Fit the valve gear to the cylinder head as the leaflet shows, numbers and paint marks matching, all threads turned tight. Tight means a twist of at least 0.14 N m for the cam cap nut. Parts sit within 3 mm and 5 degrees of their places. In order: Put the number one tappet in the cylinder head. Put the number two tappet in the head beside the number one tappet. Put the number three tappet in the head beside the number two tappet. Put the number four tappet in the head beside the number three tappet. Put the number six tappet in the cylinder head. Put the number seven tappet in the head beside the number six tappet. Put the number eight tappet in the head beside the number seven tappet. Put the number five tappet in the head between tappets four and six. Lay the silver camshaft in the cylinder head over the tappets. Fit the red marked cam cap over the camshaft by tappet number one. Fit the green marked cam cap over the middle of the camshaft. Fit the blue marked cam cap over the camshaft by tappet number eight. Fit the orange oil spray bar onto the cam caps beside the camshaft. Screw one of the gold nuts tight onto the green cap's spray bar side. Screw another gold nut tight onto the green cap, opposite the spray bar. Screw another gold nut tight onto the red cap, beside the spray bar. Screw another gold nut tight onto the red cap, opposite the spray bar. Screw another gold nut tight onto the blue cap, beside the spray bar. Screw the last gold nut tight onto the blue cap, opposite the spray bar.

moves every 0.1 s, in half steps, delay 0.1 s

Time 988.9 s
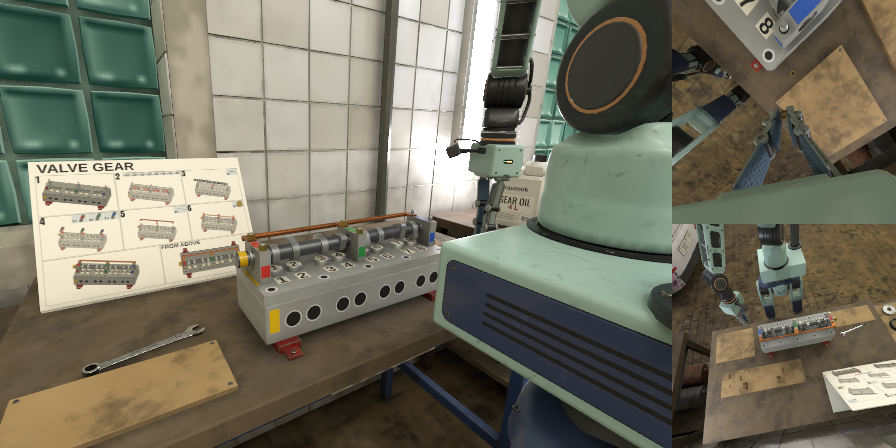C516 R574544424500600501484499599013e560404372

R407442542498410499500
R397470546500412500500
R399490545500420500500
R413500538499434502500
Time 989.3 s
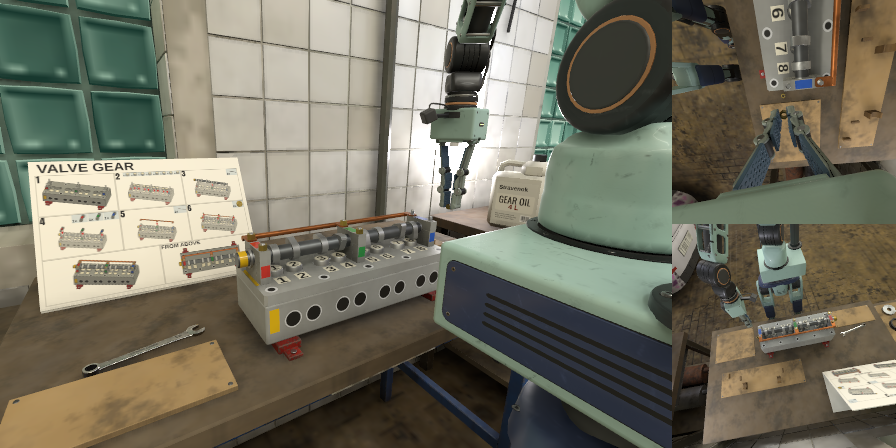C516 R556530432501600500427501569013e557401366

R437506526501454503500
R458510517501470503500
R479510509502484501500
R495510502
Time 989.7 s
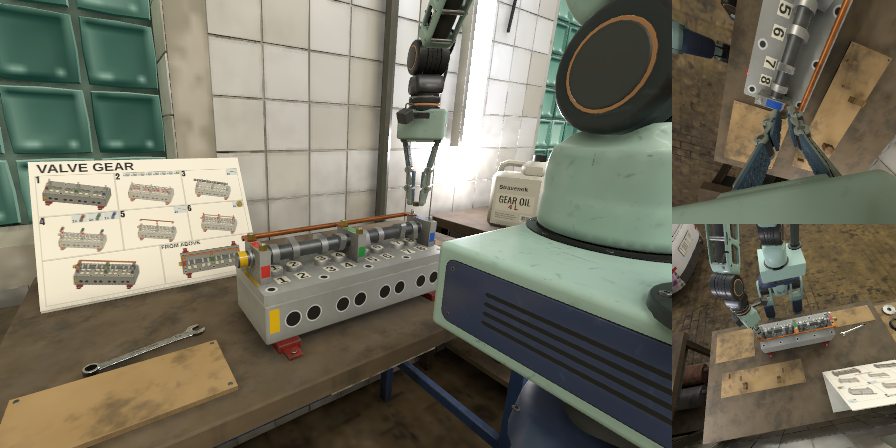C516 R541531438500600500407500537013e554404372

hold
hold
hold
hold
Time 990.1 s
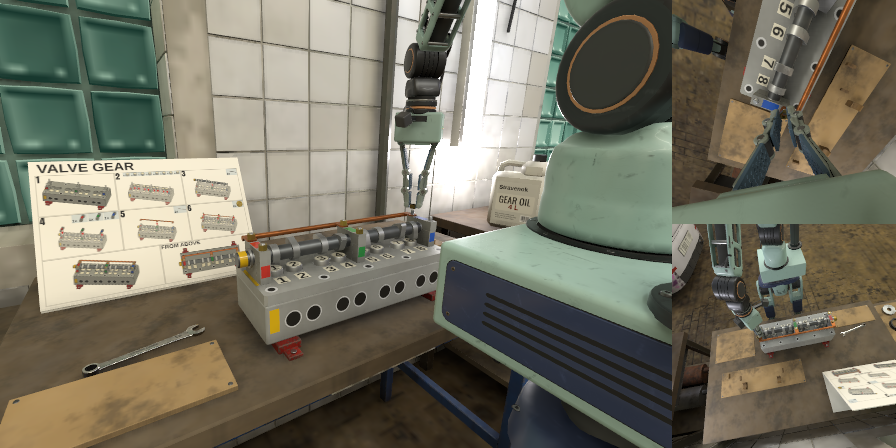C516 R541532438500600500406500535013e554405372

R499504502
R499510502
R499512502
R500510500
R500510500
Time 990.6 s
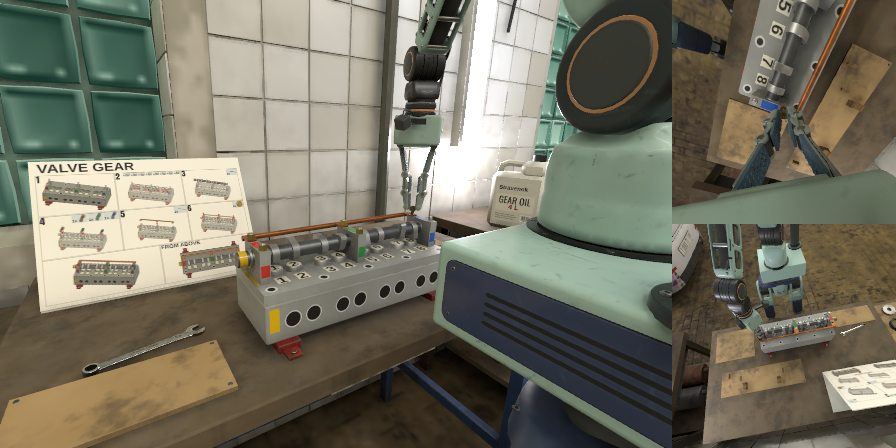C516 R541534439500600500406500535013e553405374

R500508500
R500500500
hold
hold
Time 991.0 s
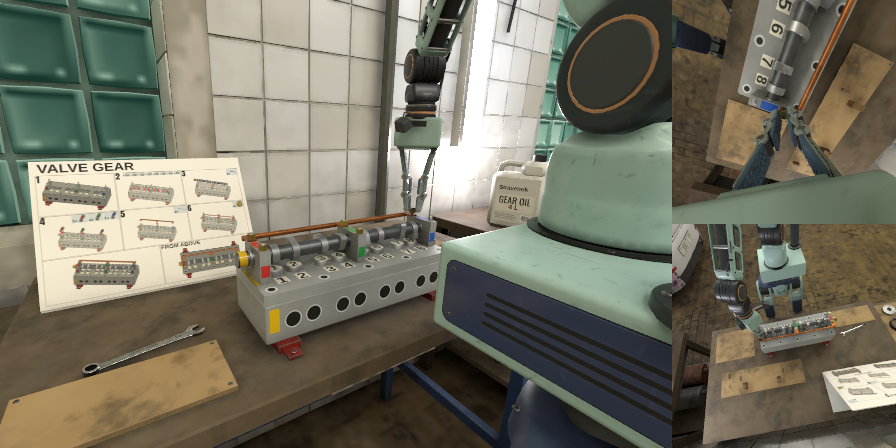C516 R541535439500600500406500535013e553406374

hold
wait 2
R498500499500548500500
R498500499500596500500
R498502499500614500500
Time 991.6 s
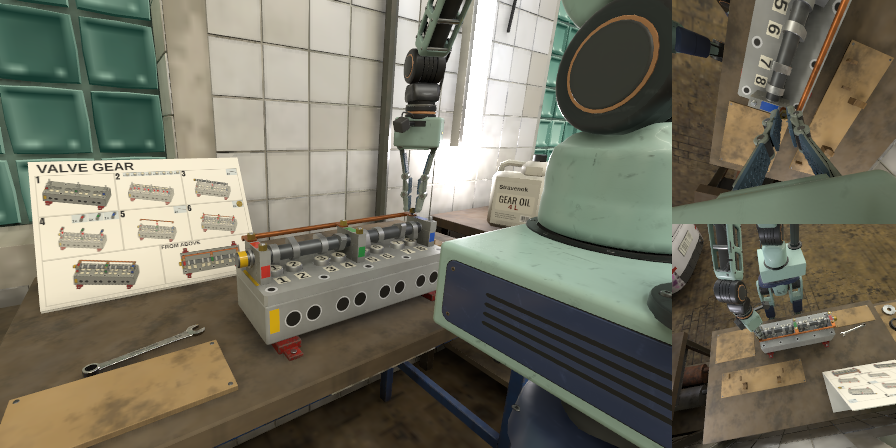C516 R541535439500600500412500548013e553406374

R498502499500616500500
R498502499499616502500
R498502499499616502500e467504495
R498502499500616500500
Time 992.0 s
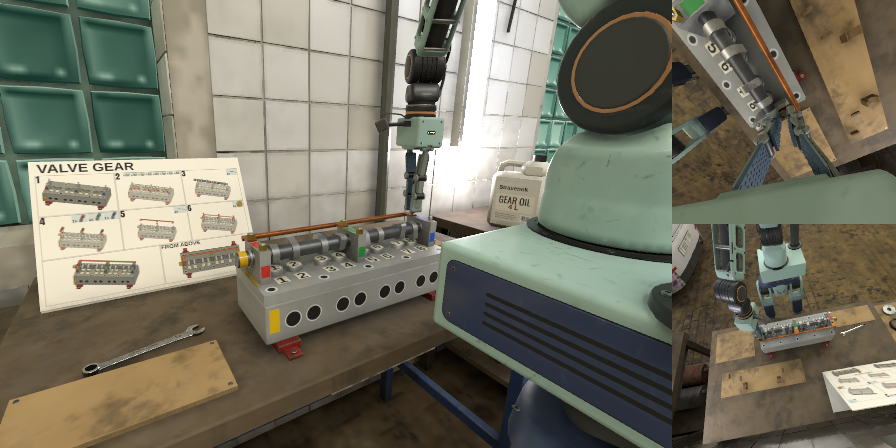C516 R541535439500600500469500595013e547406373

R498502499498616499500
R498502499498616499500
R498502499498614499500
R498502499500614500500
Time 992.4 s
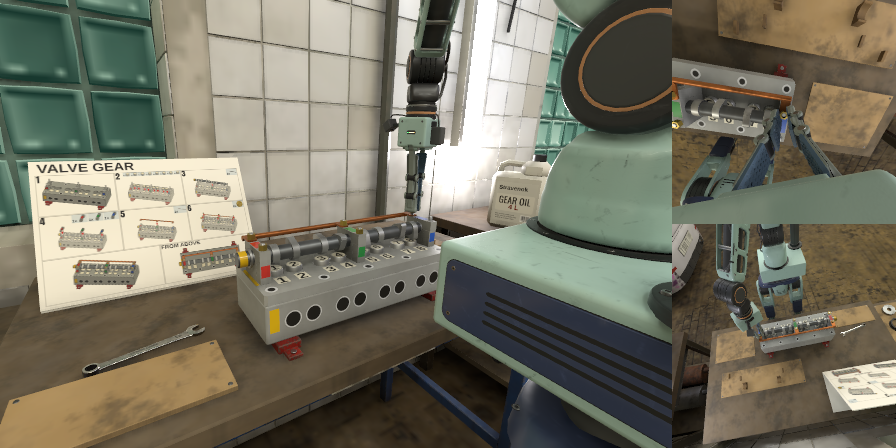C516 R541535439500600500562500578013e540407372

R498502499500616500500e462512493
R498502499500616500500
R498502499500614500500
R498502499500616500500
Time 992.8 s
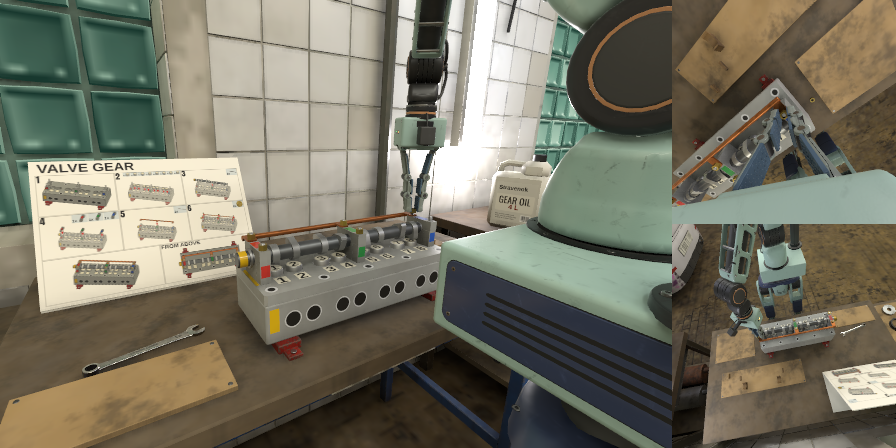C516 R541535439500600500599500514013e533410370

R498502499498616499500e457520495
R498502499499614502500
R498502499500616500500e455524494
R498502499500616500500
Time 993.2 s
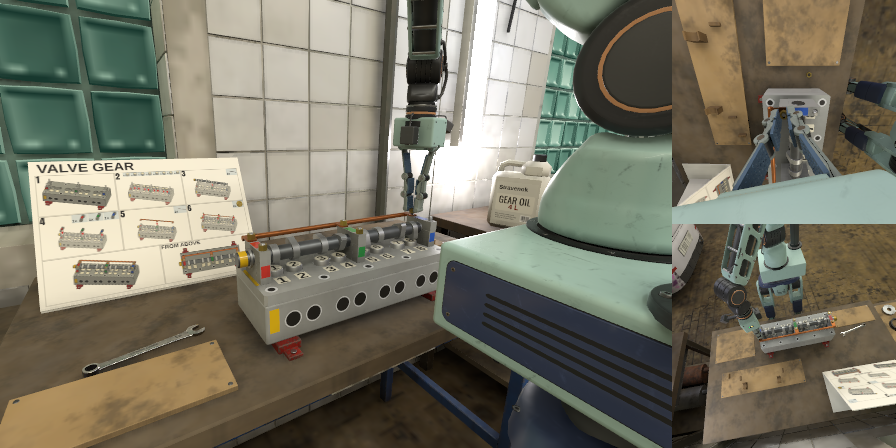C516 R541535439500600500567500425013e524413369

R496502498498616499500
R498502499498614499500e451532497
R498502499500616500500
R498502499500616500500
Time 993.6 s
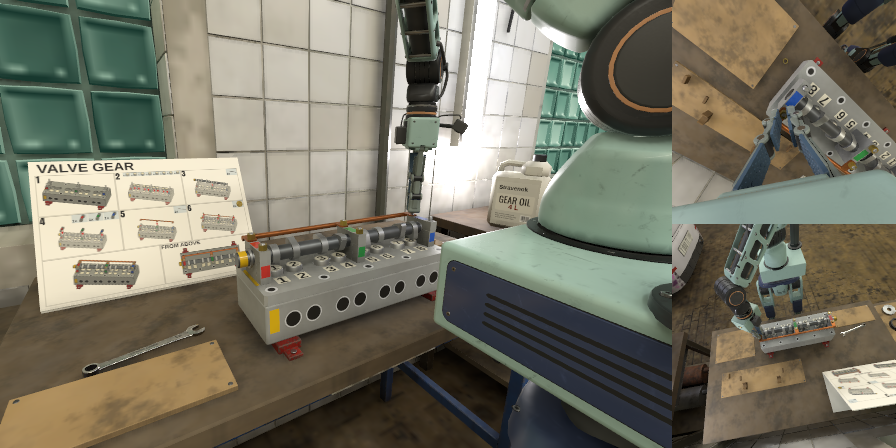C516 R541535439500600500486500401013e515419368

R498502499498608499510
R498502499498566499506
R498502499500524500500
hold
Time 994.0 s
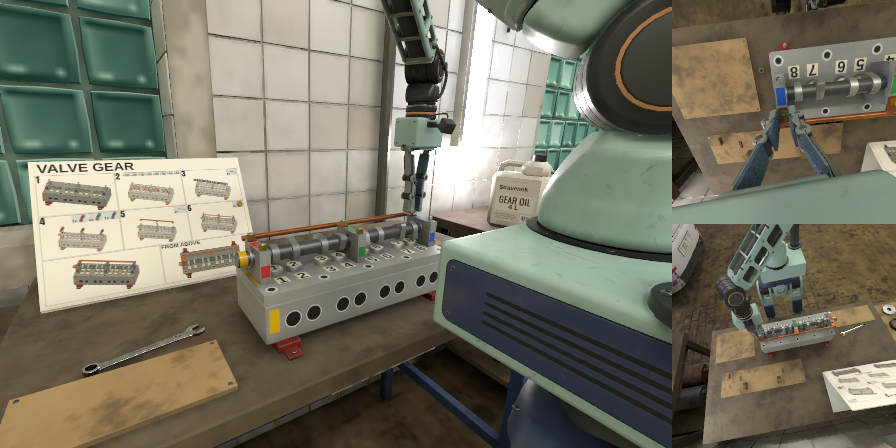C516 R540535439500600500424500435019e508425368

R502500501500492500500
R500500500500450500500e511490500
R500500500500408500500
R501500498500388500500
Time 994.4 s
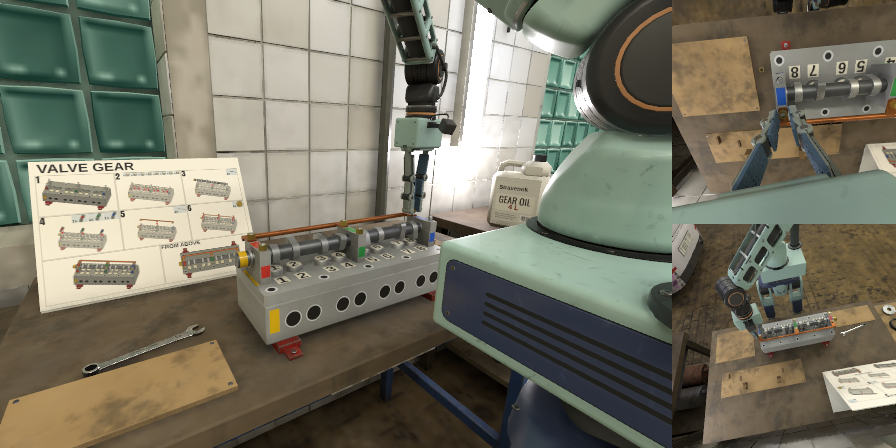C516 R540535439500600500433500425019e508424368

R502500501502384501500
R500500500502386501500
R500498500500384500500
R500498500500384500500e537478504
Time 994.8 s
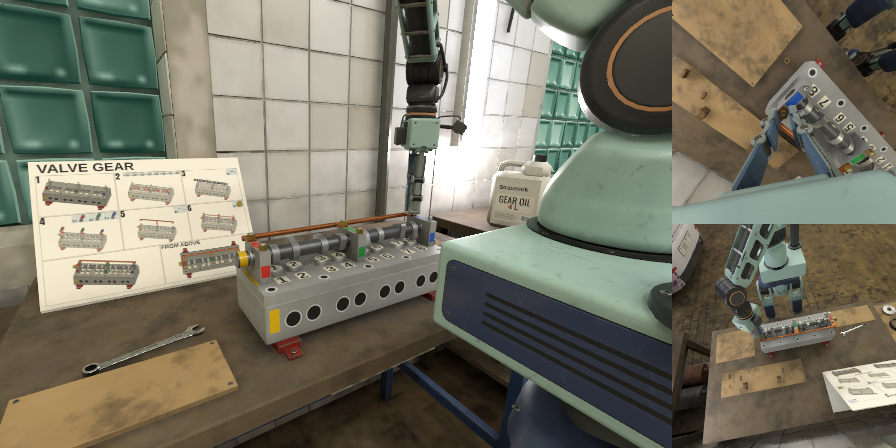C516 R540535438500600500513500401019e518417369

R500500500500382500500
R500500500502384501500
R500498500502384501500
R500498500500386500500
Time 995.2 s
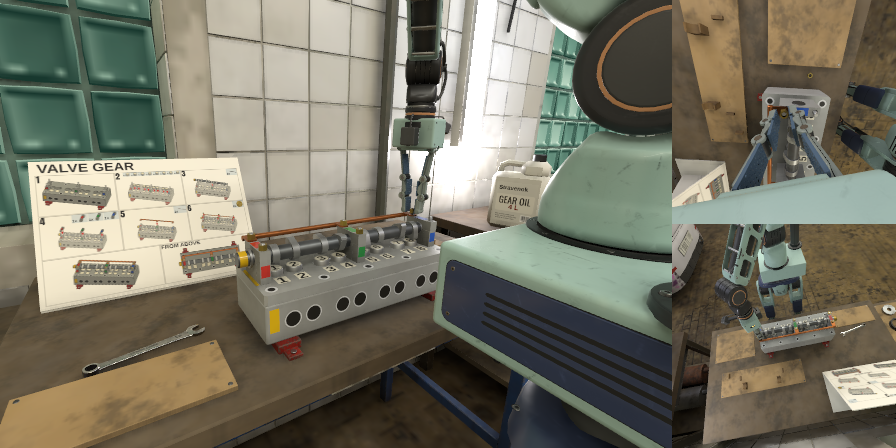C516 R540535438500600500584500446019e527412370

R500500500500386500500
R500500500500386500500e531490504
R502500501500386500500
R500500500500384500500
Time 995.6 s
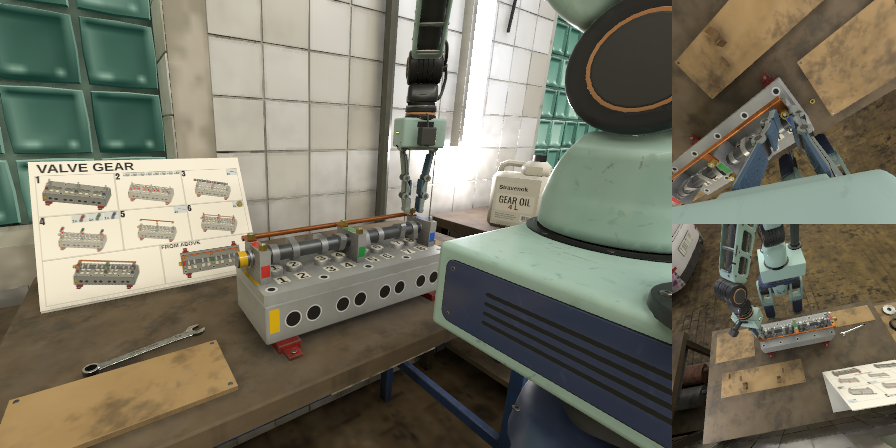C516 R541535438500600500595500530019e535409371

R500500500500384500500
R500500500500386500500
R500498500500386500500
R500500500500386500500
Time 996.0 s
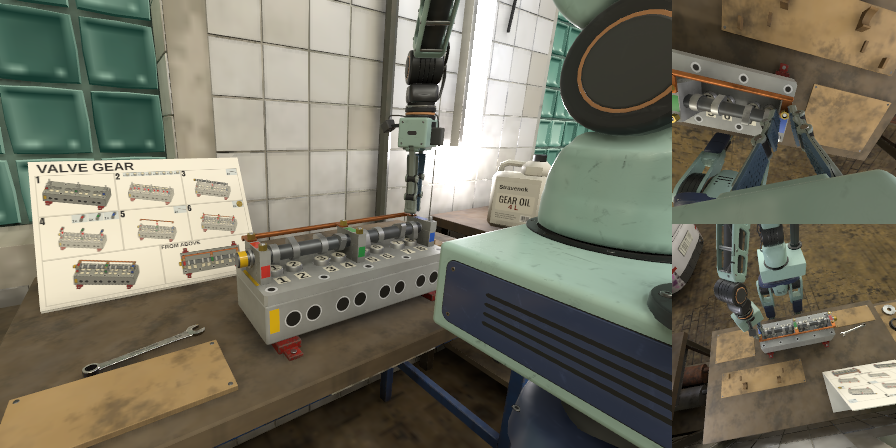C516 R540535438500600500538500592019e542407372

R500500500500384500500e524496504
R500500500499386502500
R500500500499384502500
R502500501502384501500
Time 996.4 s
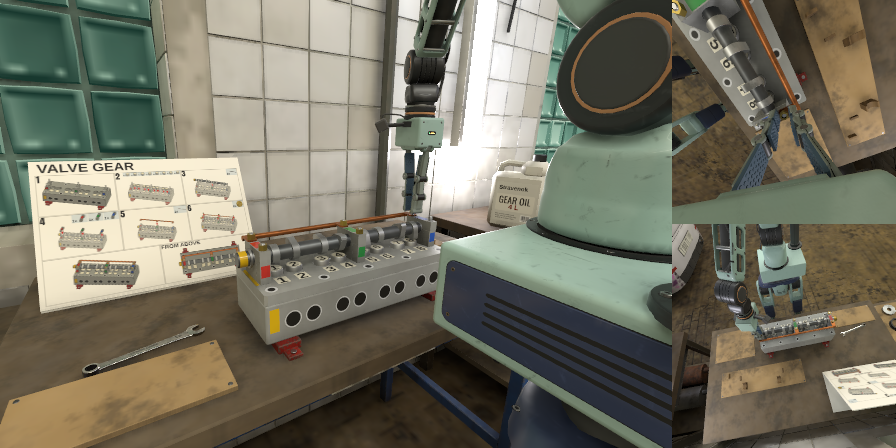C516 R540535438500600500454501589019e549406373

R500500500502392501489
R498500499500434500500
R500500500
R500500500500498500500
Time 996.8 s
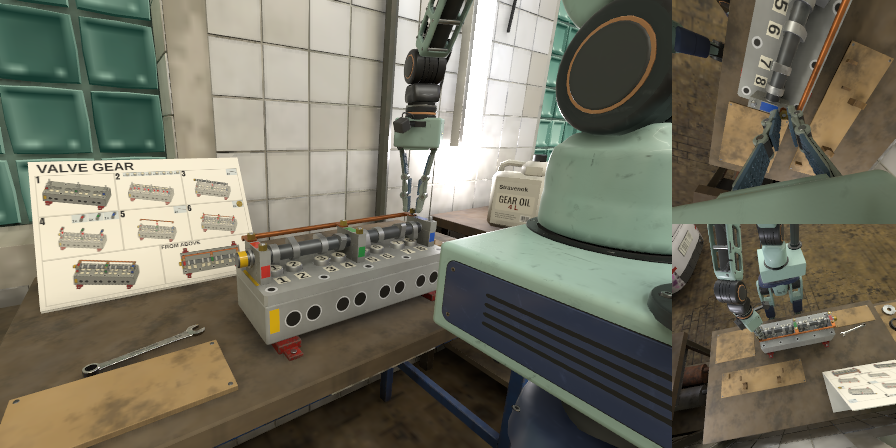C516 R541535438500600500407500536014e554406374

R500500500500508500500
R500500500500548500500
R500500500500592500500e472500495
R500500500500612500500
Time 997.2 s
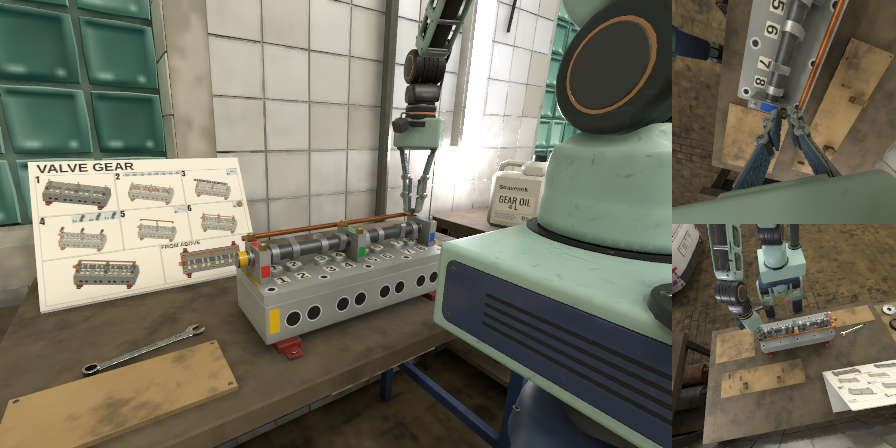C516 R541535438500600500413500549013e553406374

R500500500500614500500
R500500500500616500500
R500500500500616500500
R500500500498614499500
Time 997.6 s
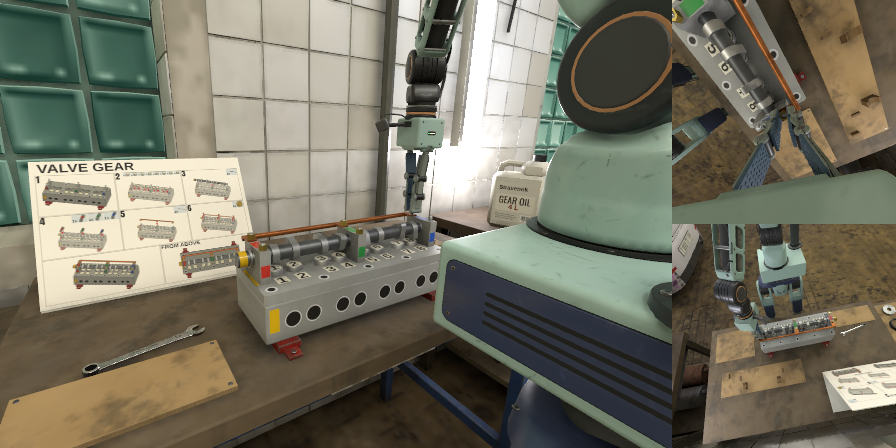C516 R541535439500600500469500595013e547406373

R498500499498616499500e464508494
R498500499500616500500
R499500497500616500500
R499500497498616499500
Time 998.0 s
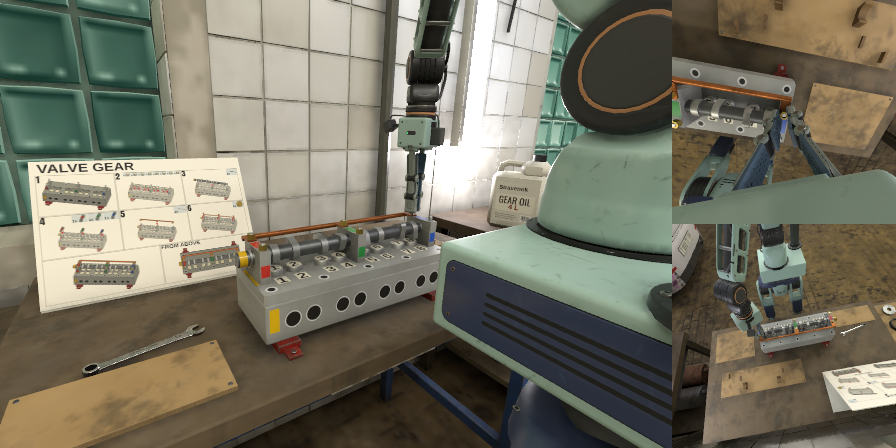C516 R541535439500600500562500579013e540408372

R499500497498616499500e461512495
R499500497500614500500
R499500497500616500500
R499500497497614501500e458518496
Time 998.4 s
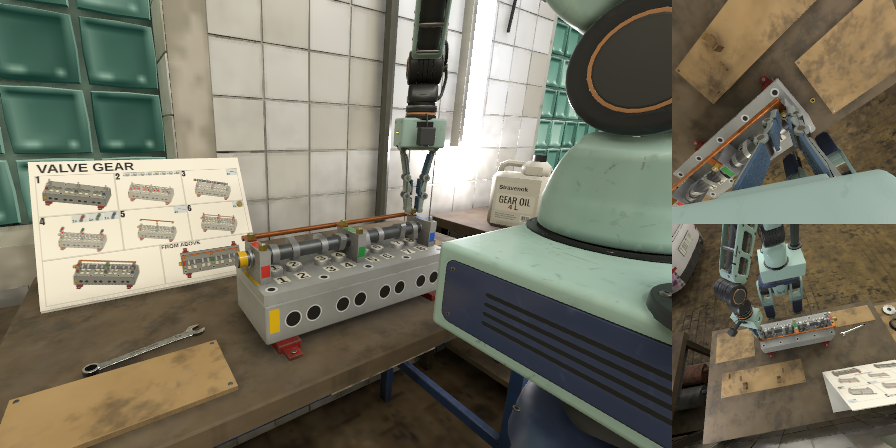C516 R541535439500600500600500503013e533410370

R499500497497616501500
R497502497498616499500
R496502498500616500500
R496502498500616500500
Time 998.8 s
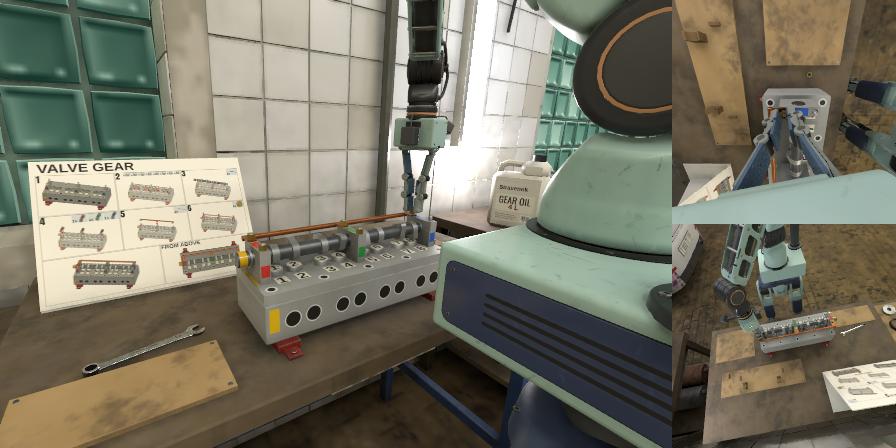C516 R541535439500600500574500433013e524414369

R496502498498614499500e452530496
R496502498498614499500
R496502498498614499500
R496502498500616500500
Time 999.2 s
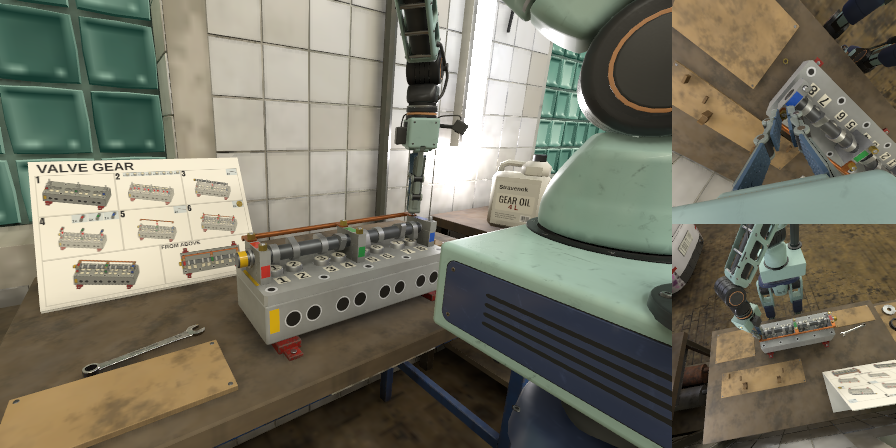C516 R541535439500600500486500401013e515419368

R496502498500606500510e458536498
R497502501500568500506
hold
R502500501500504500500
